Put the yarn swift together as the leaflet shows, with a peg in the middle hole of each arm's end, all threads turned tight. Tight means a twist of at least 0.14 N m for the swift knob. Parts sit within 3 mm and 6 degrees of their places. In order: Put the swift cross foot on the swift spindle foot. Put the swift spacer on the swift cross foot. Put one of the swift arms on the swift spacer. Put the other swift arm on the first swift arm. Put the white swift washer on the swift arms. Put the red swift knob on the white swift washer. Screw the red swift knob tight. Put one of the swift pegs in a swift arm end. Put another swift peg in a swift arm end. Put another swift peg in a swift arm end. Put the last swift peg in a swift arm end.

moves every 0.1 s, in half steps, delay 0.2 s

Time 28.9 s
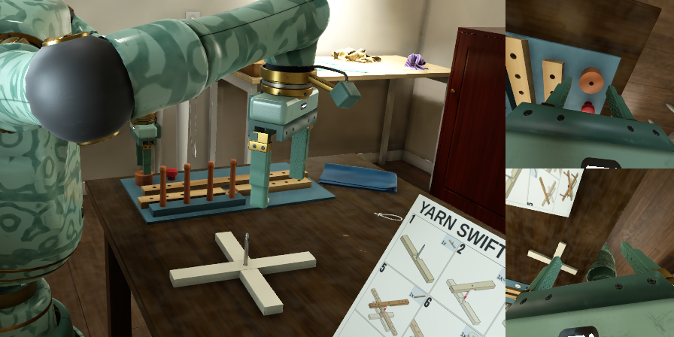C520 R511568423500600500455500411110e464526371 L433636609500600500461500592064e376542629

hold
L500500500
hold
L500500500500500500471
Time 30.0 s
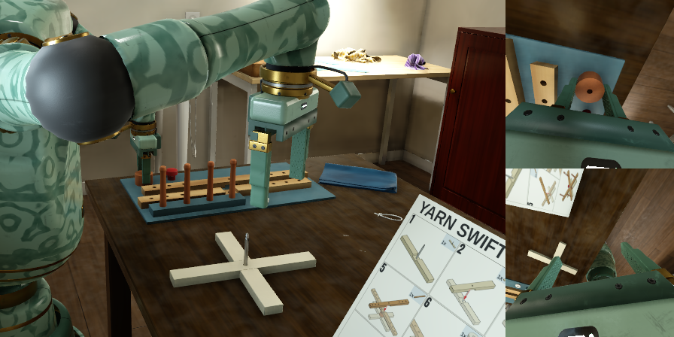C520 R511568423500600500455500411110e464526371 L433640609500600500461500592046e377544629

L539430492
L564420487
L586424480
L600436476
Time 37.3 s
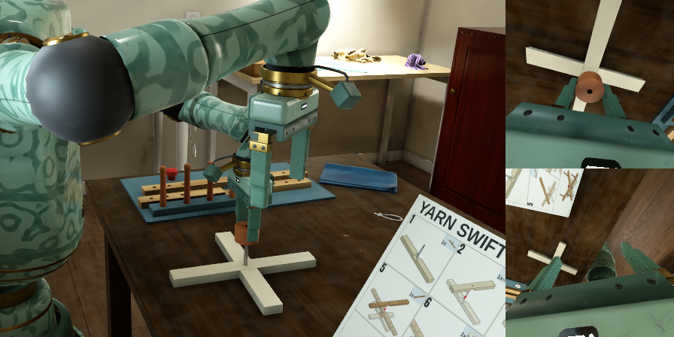C520 R512568423500600500455500411110e464526371 L503625501500600500461500592046e463573561

L498518501
L498536501
L498546499
L498546499
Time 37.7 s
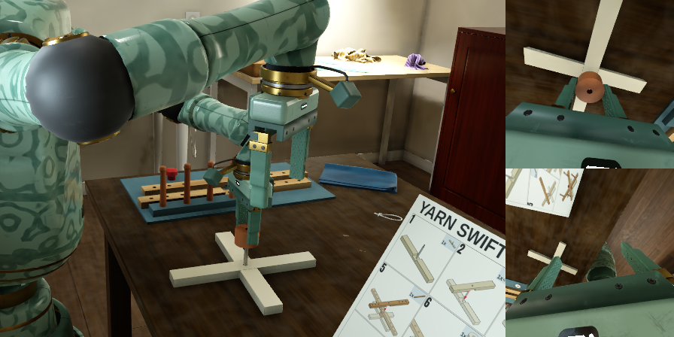C520 R512568423500600500455500411110e464526371 L503628501500600500461500592046e462575560

L498542499
L500532500
L500516500
hold
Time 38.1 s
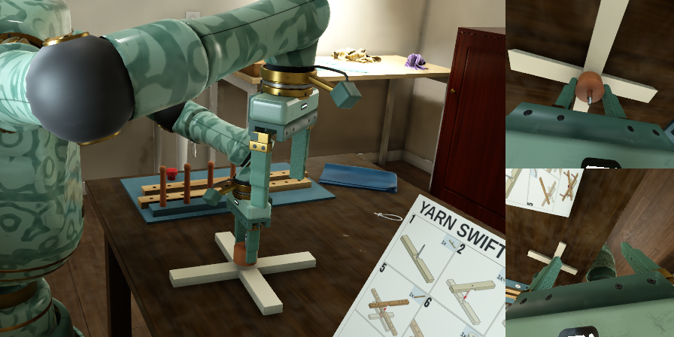C520 R512568423500600500455500411110e464526371 L503637501500600500461500592046e460579558

hold
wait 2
L498498501500500500512
hold
hold
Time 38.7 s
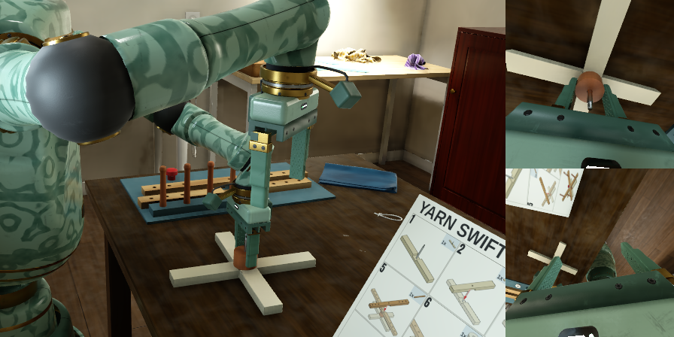C520 R512568423500600500455500411110e464526371 L503638501500600500461500592050e460580559

L500500500
hold
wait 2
L503476503
L509452511
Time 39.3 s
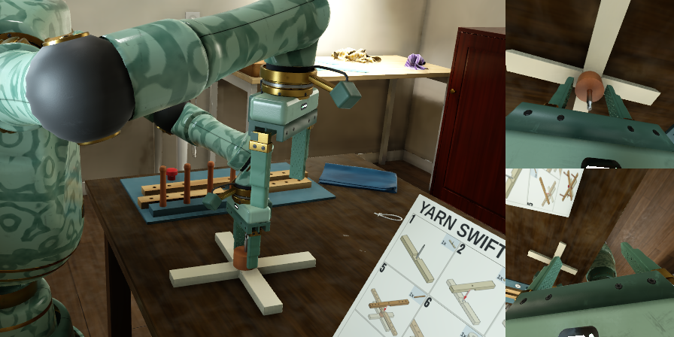C520 R512568423500600500455500411110e464526371 L503638501500600500461500592058e460580559

L528452535
L547466561
L564482584
L567494602500498500500
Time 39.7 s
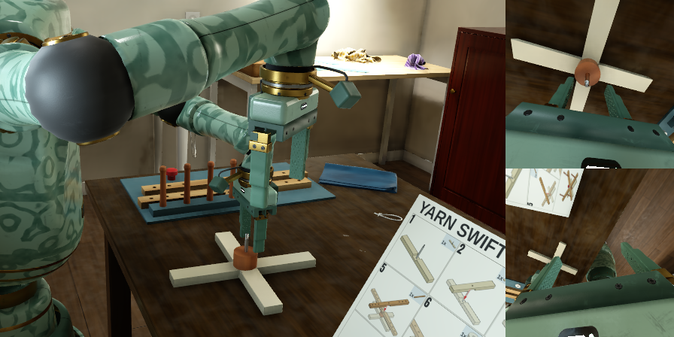C520 R511568423500600500455500411110e464526371 L509629508500600500461500592058e462574563

L562500613
L554500619
L541500623501498498500
L526500625
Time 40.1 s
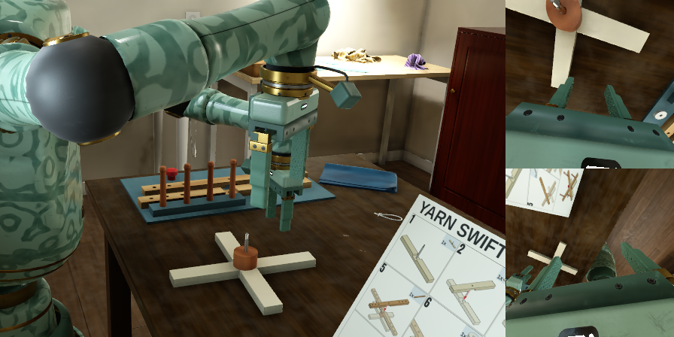C520 R512568423500600500455500411110e464526371 L522629531500600500460500592058e462571570

L506502628501498498500
L491502630
L472502625500498500500
L458500621
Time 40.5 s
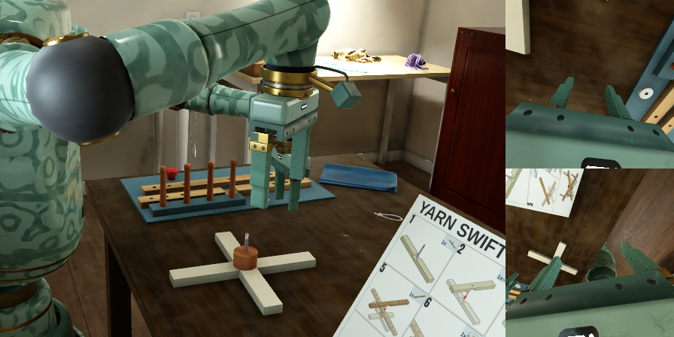C520 R512568423500600500455500411110e464526371 L525629558501600500459500591058e457571584

L443502617500498500500
L432502610500498500500
L424504601
L424506589
